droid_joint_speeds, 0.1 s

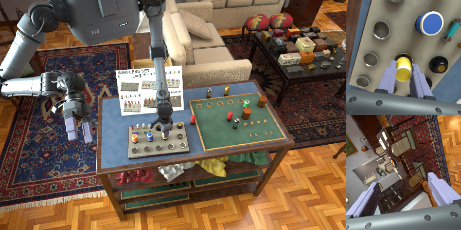R joints 12 52 -24 135 -10 -79 -3, 525 -291 1356, 85 -22 -47, -37 38 -85, 94. L joints -7 4 -22 82 -3 -74 109, 341 126 894, 0 0 -100, -99 13 0, 29. Torso joints 727. Base. Camera 1104 -262 2030, -57 33 -75, 50 87 0

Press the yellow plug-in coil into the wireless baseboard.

[-0.01, -0.01, 0.02, 0.00, 0.00, 0.00, -0.01, 0.00, 0.05, -0.02, -0.01, -0.10, 0.01, 0.06, -0.01, 0.75, -0.001, 0.000, 0.000, 0.00]
